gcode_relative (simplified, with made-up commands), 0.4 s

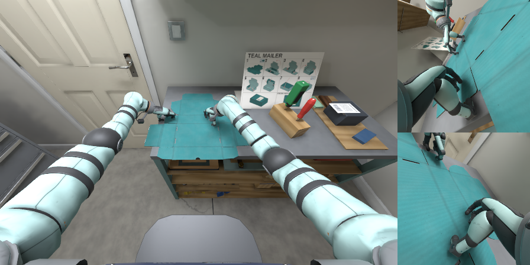R 633 -56 6, -4 6 -100, 88 48 0, 37, tips 13 5 95, 13 72 96, 5 37 62. L 650 176 2, 20 -14 -97, -18 97 -18, 26, tips 13 -13 90, 13 -66 91, 5 -36 62. Base. Head 0 46. Camera 116 0 544, 63 0 -78, 0 -100 0

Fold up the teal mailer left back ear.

T1 G91 G1 X0.0 Y0.5 Z0.0 A0.0 B0.0 C0.0 S35.9
T2 G91 G1 X0.0 Y-8.0 Z8.3 A0.1 B-0.6 C-0.5 S25.6
T2 M100 (thumb) 1.0 0.0 0.0
